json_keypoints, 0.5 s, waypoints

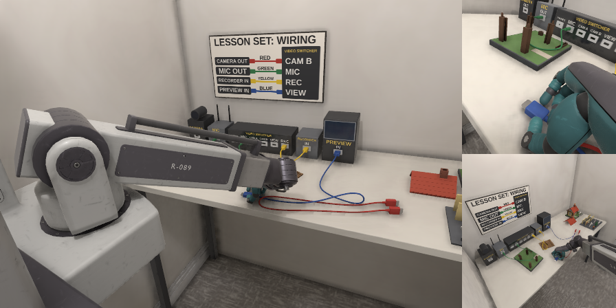R 563 -28 2, -15 45 -88, 82 55 14, 7, tips 18 29 104, 18 66 105, 6 36 87, -9 31 78, -18 32 70. Base. Camera -205 -535 596, 73 53 -43, 56 -83 -8
{"arm": {"points": [580.6, -81.6, 108.0, 551.7, -35.0, 0.4, 573.6, -20.4, 4.2], "thumb": [17.7, 29.3, 103.6], "index": [17.9, 65.8, 104.5], "middle": [6.2, 36.3, 87.1], "ring": [-8.7, 30.9, 78.2], "little": [-18.3, 31.9, 70.3]}, "base": [0.0, 0.0, 0.000]}

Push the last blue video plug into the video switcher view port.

{"arm": {"points": [592.9, -73.9, 103.3, 550.3, -36.4, -3.4, 573.7, -20.9, -3.5], "thumb": [17.7, 28.2, 103.7], "index": [17.9, 66.9, 104.5], "middle": [6.2, 36.2, 87.3], "ring": [-8.7, 30.6, 78.1], "little": [-18.0, 32.2, 70.9]}}
